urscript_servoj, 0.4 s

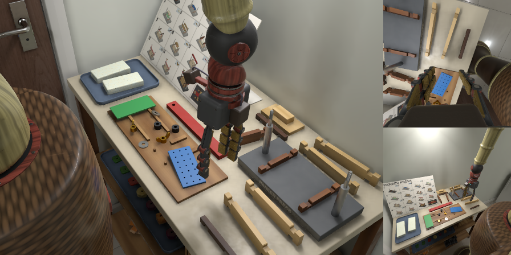R joints 2 15 44 108 11 14 54, 432 3 137, -3 5 -100, -92 -40 1, 65. Torso joints 404. Camera 140 -510 732, 32 69 -66, 91 -42 0
servoj([0.0262, 0.2675, 0.7676, 1.8840, 0.1905, 0.2506, 0.9458])
rq_move(129)
set_torso([0.404])

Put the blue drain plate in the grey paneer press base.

servoj([-0.1630, 0.2809, 0.9420, 1.7793, 0.6313, 0.1417, 1.0909])
